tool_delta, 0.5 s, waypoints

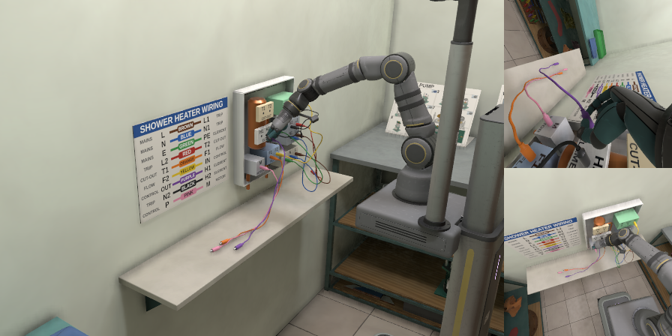R 67 559 1678, -41 87 29, -58 0 -82, 1, tips 14 29 90, 15 48 92, 5 37 53. Base. Camera 835, 0 37 93, 100 -1 0

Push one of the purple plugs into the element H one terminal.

R491500505500500500499t501506498i501494497m500500500 B500500500
